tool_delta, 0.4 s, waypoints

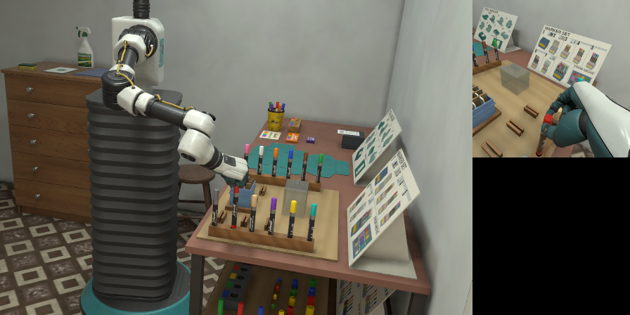R 37 536 1325, 13 87 47, 98 -17 5, 3, tips 15 34 124, 17 61 125, 7 44 70, -10 40 62, -21 40 56. Base. Camera 731, 2 32 95, 100 -7 0

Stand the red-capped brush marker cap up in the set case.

R563519492512504480497t502516494i502484494m500500496r500501496l500500498
